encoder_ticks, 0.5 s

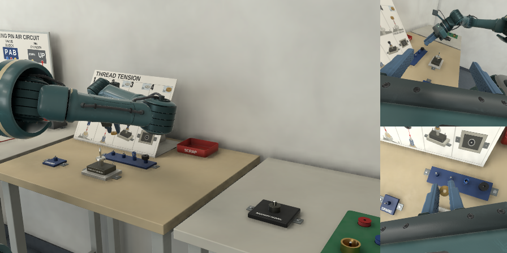R joints 69 52 -75 117 -132 68 51, 524 -169 130, 61 17 -78, 28 -96 1, 19. L joints 29 36 -8 94 -57 84 -59, 456 165 242, -3 -100 -7, -100 2 6, 110. Torso joints 418. Base. Camera -757 -913 574, 90 33 -29, 34 -94 -1
2833,2641,1194,3380,544,2824,2634,19,2380,2458,1953,3119,1400,3005,1380,110,418,0,0,2048

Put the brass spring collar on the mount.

2772,2714,1189,3584,464,2890,2751,0,2380,2458,1953,3119,1400,3005,1380,110,418,0,0,2048
